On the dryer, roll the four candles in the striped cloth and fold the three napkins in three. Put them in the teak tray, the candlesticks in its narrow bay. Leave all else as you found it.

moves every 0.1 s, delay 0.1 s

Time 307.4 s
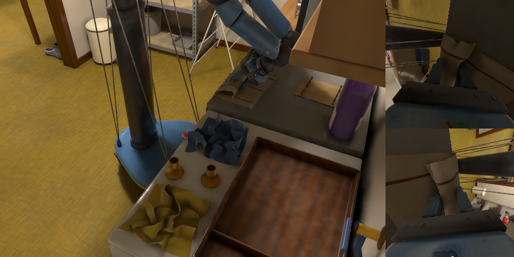C542 R542684521439572533436430533037e519588513 L556684549439572532564569467037e547591573

hold
hold
hold
R502501500499500498509e483520504 L500500499499500499509e491514508
R501501500498499497500e467537507 L499500500498500498500e481528518
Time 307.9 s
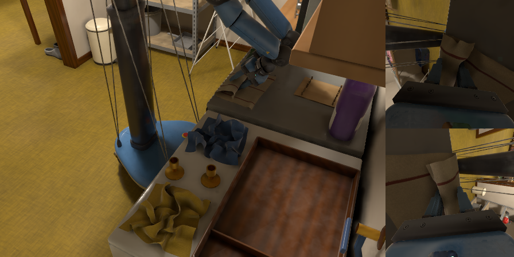C542 R541684521439572533436430533037e519588513 L556684549439572532565569467037e547591573

R498500501497499496500 L498500501498501497500
R499499501497500495500 L498499500498501495500
R501501499497500494500 L500500499497500494500
R503503498497500494500 L502503499497500495500
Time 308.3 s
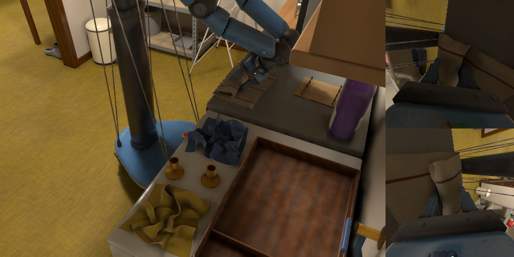C542 R542684521443577530432436536046e506602516 L556684548443577530568564464046e539602580

R505504498497500495500 L505504498497500495500
R506504498498500495500 L506504497497500495500
R506503497498500496500 L506503497498500496500
R506503497498500497500 L506503497499500497500
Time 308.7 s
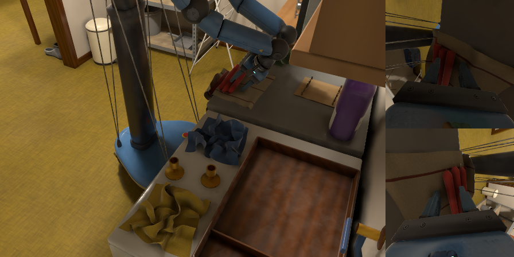C542 R544685520450582526427443538045e501606517 L558685547449582526573557462045e535606584

R507503496499500498500 L507503496499500498500
R508503496499500498500 L508503496499500498500
R508503496499500498500 L508503496499500498500
R507503496499500498500 L507503496499500498500
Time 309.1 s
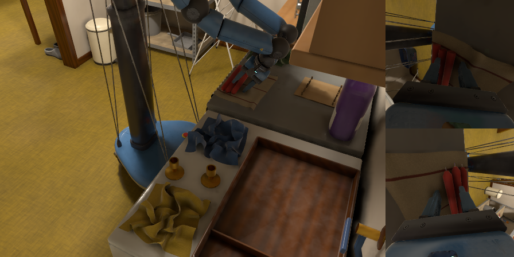C542 R546685519453585524425447539045e501605517 L560685546453585525575553461045e536605583

R507503496499500498500 L507503497499500498500
R507503496498500497500 L507503497498500498500
R507503496498500497500 L508503497498500497500
R507503496499500498500 L507503496499500497500
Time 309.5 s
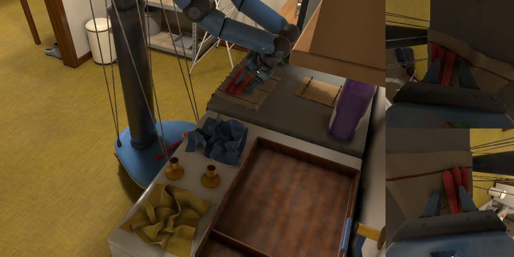C542 R549686518456587523423451540045e502605516 L563686545455587523577550460045e537604582

R507503496499500498500 L506503497499500498500
R506503497499500498500 L506502497499500498500
R504503497499500498500 L505502498
R503503498 L503502499
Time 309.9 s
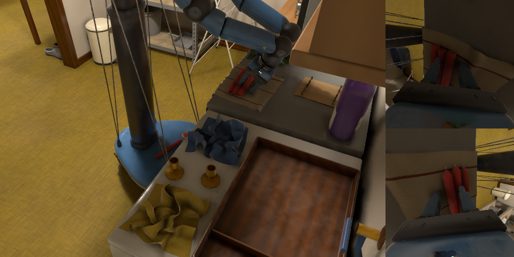C542 R552686516459589521421454541045e503604516 L566686543459589521579546459045e537604582

hold
hold
L500502500500500500500
hold
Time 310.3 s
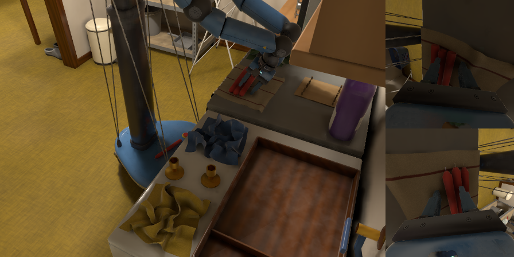C542 R553686516460589521421455541045e503604516 L566686543459589521579546459045e537604582

hold
hold
hold
hold
